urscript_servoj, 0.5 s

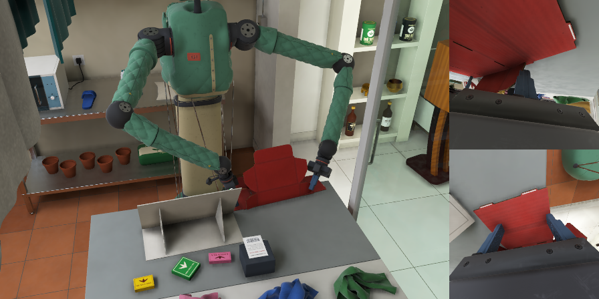R joints 79 22 -121 99 74 -43 -9, 643 51 797, -1 26 -97, -100 -4 0, 88. L joints 41 71 -79 101 96 -19 -37, 675 433 814, 45 -51 -74, 74 67 -1, 0. Torso joints 845. Base. Camera 2221 -292 2138, -82 16 -55, 20 98 -2
servoj([1.3705, 0.3911, -2.1047, 1.7254, 1.2959, -0.7480, -0.1656]) # right
rq_move(50) # right
servoj([0.7211, 1.2449, -1.3788, 1.7546, 1.6699, -0.3345, -0.6528]) # left
rq_move(255) # left
set_torso([0.845])
set_base([0.000, 0.000, 0.0000])

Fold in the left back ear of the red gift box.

servoj([1.3562, 0.3852, -2.1104, 1.7053, 1.2970, -0.7409, -0.1748]) # right
rq_move(47) # right
servoj([0.6234, 1.2200, -1.2616, 1.8665, 1.0594, -0.5293, 0.3640]) # left
set_torso([0.844])
set_base([0.000, 0.000, -0.0002])
